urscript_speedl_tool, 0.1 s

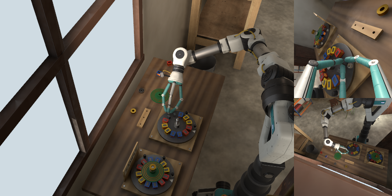R 106 1328 1013, -23 57 -78, 16 82 55, 7, tips 0 -5 199, 11 6 199, -10 5 199. Base. Camera 1386, 0 77 64, 100 0 0

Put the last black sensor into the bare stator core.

speedl(in_tool([0.000, 0.000, 0.000, 0.00, 0.00, 0.00]), a=5)
rq_move(255)
set_thumb([0.000, 0.000, 0.000])
set_index([0.000, 0.000, 0.000])
set_middle([0.000, 0.000, 0.000])
set_base([0.000, 0.000, 0.00])
